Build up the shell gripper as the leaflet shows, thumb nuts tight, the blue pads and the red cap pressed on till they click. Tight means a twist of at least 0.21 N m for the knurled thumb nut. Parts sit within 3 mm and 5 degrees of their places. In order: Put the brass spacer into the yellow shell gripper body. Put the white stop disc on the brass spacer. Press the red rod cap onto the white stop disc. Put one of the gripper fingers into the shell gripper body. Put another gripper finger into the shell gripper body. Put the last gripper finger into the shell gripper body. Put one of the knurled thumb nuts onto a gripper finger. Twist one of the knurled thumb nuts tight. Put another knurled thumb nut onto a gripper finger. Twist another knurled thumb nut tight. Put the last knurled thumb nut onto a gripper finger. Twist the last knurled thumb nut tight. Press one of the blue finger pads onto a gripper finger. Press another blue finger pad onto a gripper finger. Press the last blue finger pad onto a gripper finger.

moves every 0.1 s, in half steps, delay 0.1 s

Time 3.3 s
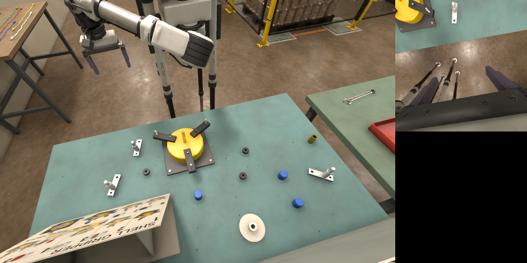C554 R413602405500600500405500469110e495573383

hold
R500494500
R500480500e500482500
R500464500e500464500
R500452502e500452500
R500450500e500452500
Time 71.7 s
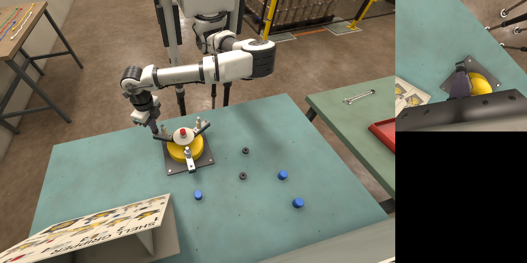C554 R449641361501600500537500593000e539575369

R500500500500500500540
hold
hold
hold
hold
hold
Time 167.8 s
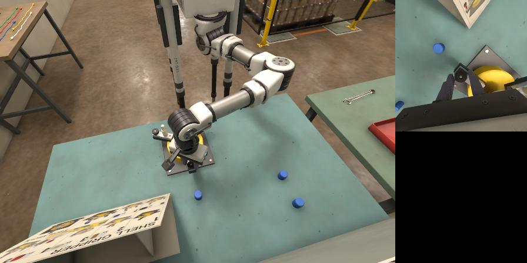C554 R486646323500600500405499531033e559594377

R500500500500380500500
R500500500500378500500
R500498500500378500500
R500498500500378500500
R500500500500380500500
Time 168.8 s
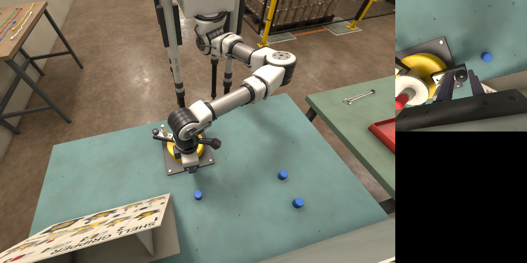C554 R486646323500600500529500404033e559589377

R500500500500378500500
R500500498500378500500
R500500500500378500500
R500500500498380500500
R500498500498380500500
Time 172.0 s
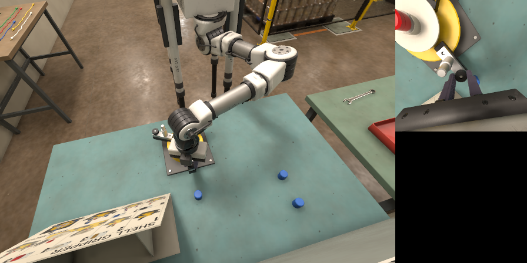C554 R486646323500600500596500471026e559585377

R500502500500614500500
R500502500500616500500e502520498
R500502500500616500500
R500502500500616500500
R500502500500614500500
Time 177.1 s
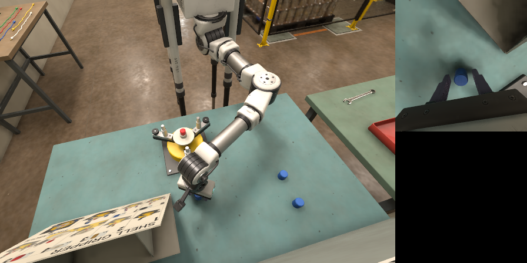C554 R492667302500600500406500535050e551604371

R500500500500500500460
R500500500500500500470
hold
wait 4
R498474502
R494446503e498480498
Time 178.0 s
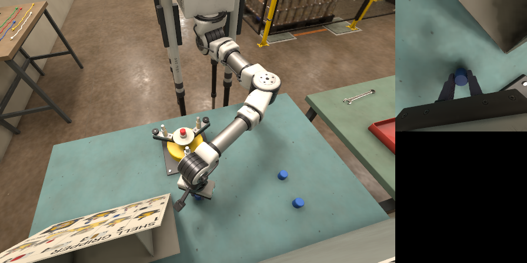C554 R492667302500600500406500535028e551604371

R485414512
R471398523
R457394540
R446402554
R438414568
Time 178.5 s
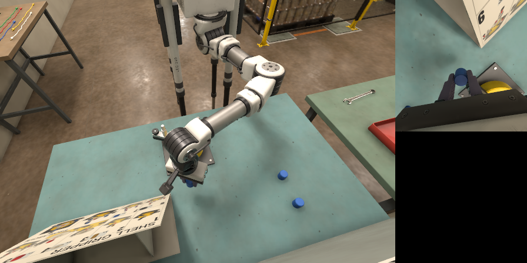C554 R485644309500600499406501535028e550594371

R435424579
R434438589
R437448598
R440460606
R445472613
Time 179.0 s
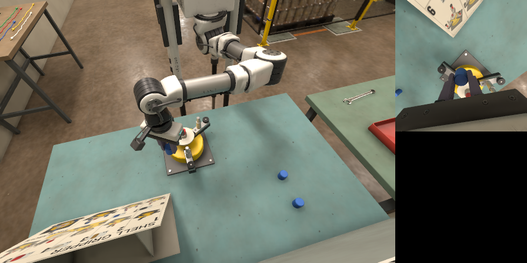C554 R469626331501600499406501535028e548583371

R453488614
R462502609
R475516584
R486526553502500502500
R495522524
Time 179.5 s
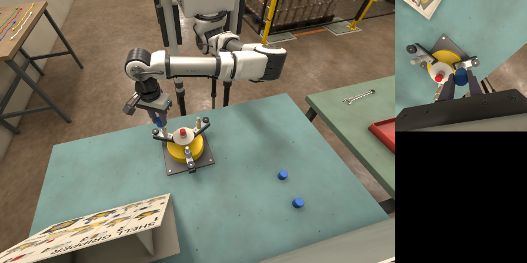C554 R459626357501600499406501535028e547580372

hold
hold
hold
R502504500502500500500
R502510502
R502514502
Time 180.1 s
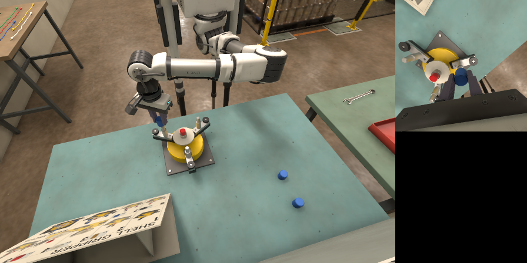C554 R459628359500600500406500535028e548581371

R502516500
R500516500
R500518500
R500522500
R500526500
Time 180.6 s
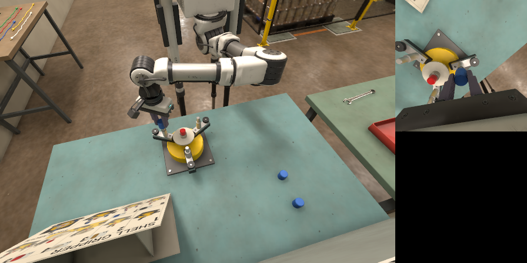C554 R459632359500600501406500535028e548583371

R500524500
R500520500
R500518502
R500522500
hold
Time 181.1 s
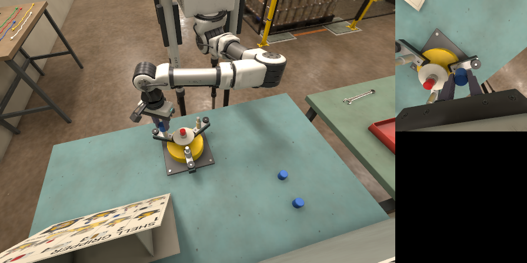C554 R459636359500600500406500535028e549586371

R500518502
R500508502
R500498502
R500496502
hold
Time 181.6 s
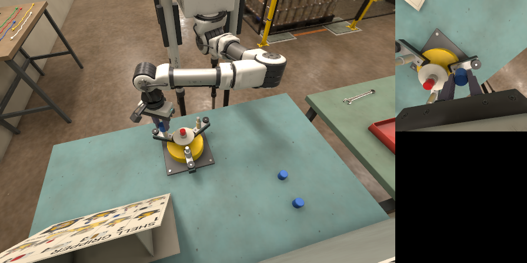C554 R459637359500600500406500534028e549585371

hold
R500498502502502498515
R500500502
R500500500500500500500
R500500500500500500500
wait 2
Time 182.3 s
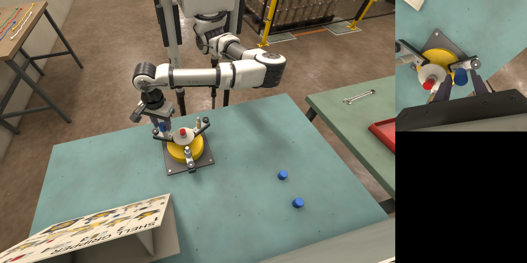C554 R459637359500600501406500535043e549585371

hold
hold
R504474498
R513446495
R542430486500494500500
R575432476500490500500
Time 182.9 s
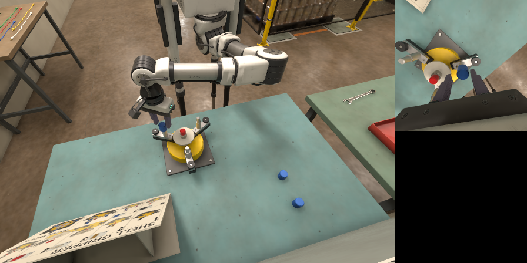C554 R461630358500600501406500535043e549583372

R607452463500486500500e578460563
R621476459500482500508e583470571
R627496458500480500500
R625510457500480500500
R625520457500478498500
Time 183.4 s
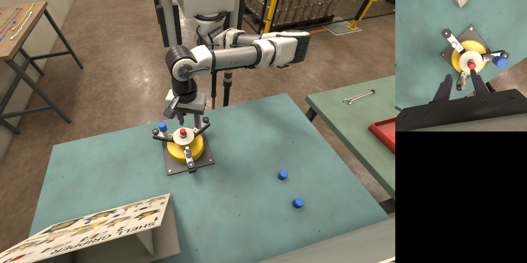C554 R490621348500600501402500521045e568577387

R625526459500478498500
R625530459500478498500
R623534459498478500500
R621538459498478500500
R621542461500478498500
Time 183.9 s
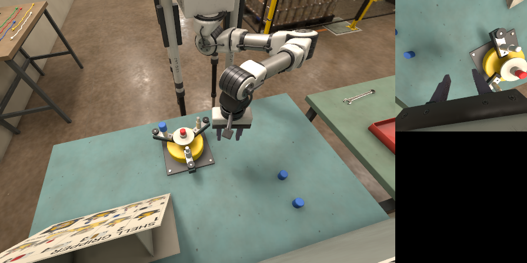C554 R522629337500600500400500501051e582584402

R619546461500478498500
R617550460498480498500
R615556460498480500500
R613558462498480500500
R609564464500482500500
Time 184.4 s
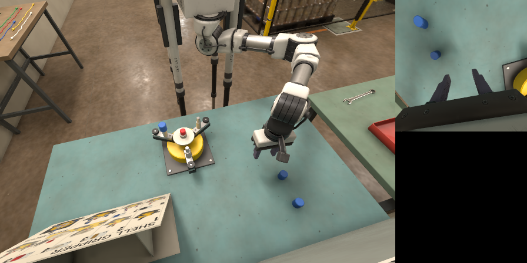C554 R553642327499600500402499482051e588591410

R598566466500486498500
R571560474498492498500
R542548484
R519528492
hold
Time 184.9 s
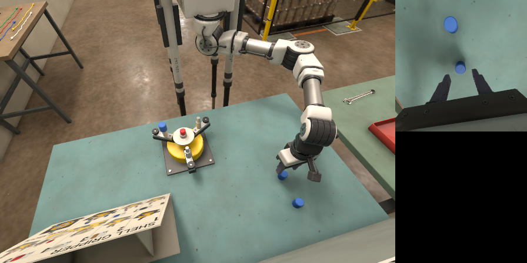C554 R572656321500600500404500473051e589599410

hold
hold
hold
R498520498
R496540498
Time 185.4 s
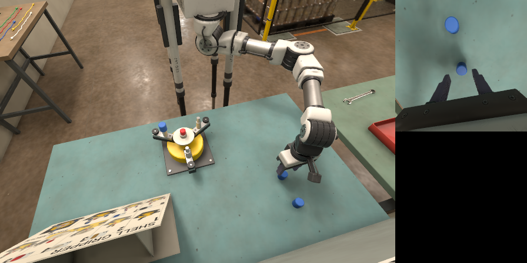C554 R573657320500600500404500473051e589599410

R496552498
R498546498
R500528498
R500510500
hold
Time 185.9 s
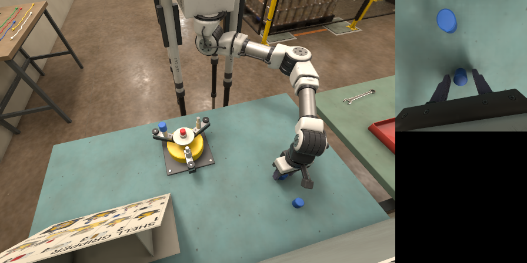C554 R572667320500600500404500473051e588604409

R500500500500500500460
R500500500500500500460
R500500500500500500460
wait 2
R500500500500500500462
hold
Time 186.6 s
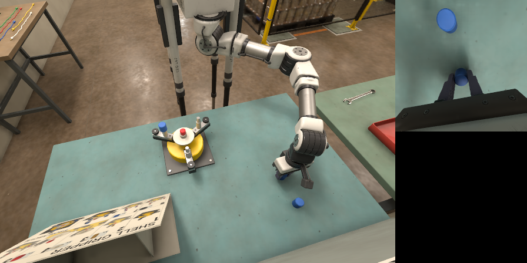C554 R572667320500600500404500473028e588604409

hold
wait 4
R493476505
R481448512
R457424525
R434418537
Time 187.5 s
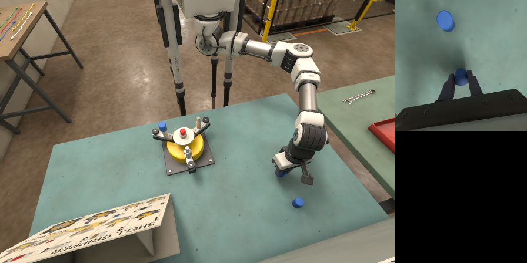C554 R569660322500600499404500473028e589602410

R416418547
R410424555
R403432558
R399438559e498474502
R397442561
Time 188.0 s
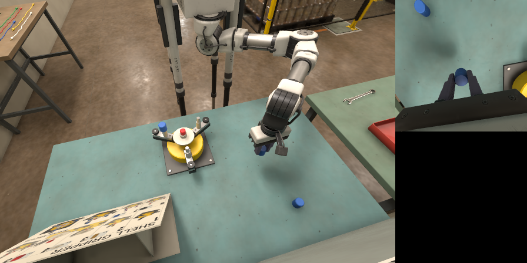C554 R547641335501600499404501473028e590591414

R395448561504500502500
R393452563
R391458563
R390464565
R388470566
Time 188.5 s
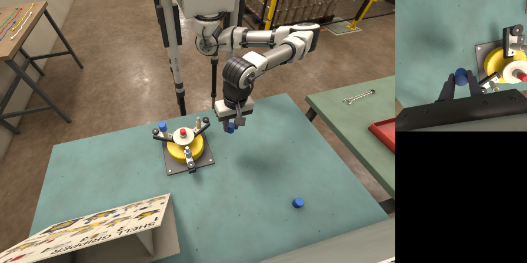C554 R520628351501600500404501473028e587583411

R388480564
R395492561
R418508547
R448518531
R474516513
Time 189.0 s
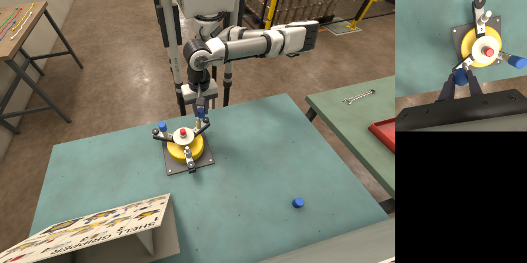C554 R495626366501600501404501473028e579576400

hold
hold
hold
R500506502
R498514502
R498518502
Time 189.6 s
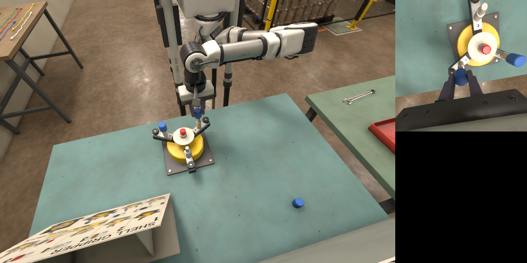C554 R493628367500600501404501473028e578577398

R498518500
R500522500
R500526500
R500534502
R500530500
